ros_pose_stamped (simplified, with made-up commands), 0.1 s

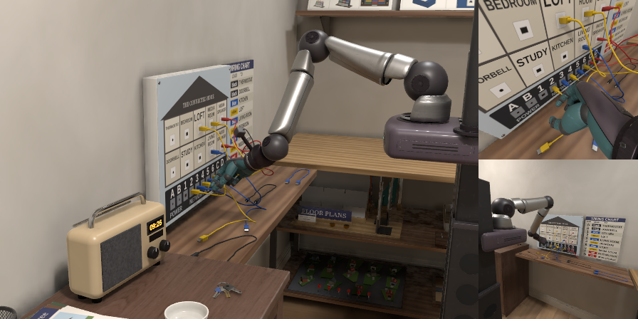R 643 107 151, 59 37 -72, 53 -85 0, 13, tips 15 27 124, 15 66 125, 6 43 74, -10 40 66, -21 39 59. Base. Camera 57 1600 624, 31 -92 -24, -95 -32 1
pose: {position: {x: 0.6433, y: 0.1065, z: 0.1506}, orientation: {x: -0.891, y: -0.256, z: -0.360, w: 0.105}}
gripper: {position: 0.0131}
thumb: {thumb_x: 0.0151, thumb_y: 0.0267, thumb_z: 0.1243}
index: {index_x: 0.0151, index_y: 0.0665, index_z: 0.1251}
middle: {middle_x: 0.0064, middle_y: 0.0433, middle_z: 0.0742}
ring: {ring_x: -0.0099, ring_y: 0.0402, ring_z: 0.0662}
little: {little_x: -0.0215, little_y: 0.0391, little_z: 0.0594}
base: {forward: 0.0000, left: 0.0000, turn_left: 0.000}

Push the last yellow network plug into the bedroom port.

pose: {position: {x: 0.6373, y: 0.1243, z: 0.1348}, orientation: {x: -0.860, y: -0.347, z: -0.347, w: 0.142}}
gripper: {position: 0.0129}
thumb: {thumb_x: 0.0150, thumb_y: 0.0269, thumb_z: 0.1243}
index: {index_x: 0.0154, index_y: 0.0668, index_z: 0.1250}
middle: {middle_x: 0.0063, middle_y: 0.0433, middle_z: 0.0744}
ring: {ring_x: -0.0100, ring_y: 0.0402, ring_z: 0.0664}
little: {little_x: -0.0210, little_y: 0.0390, little_z: 0.0591}
base: {forward: 0.0002, left: 0.0000, turn_left: 0.000}
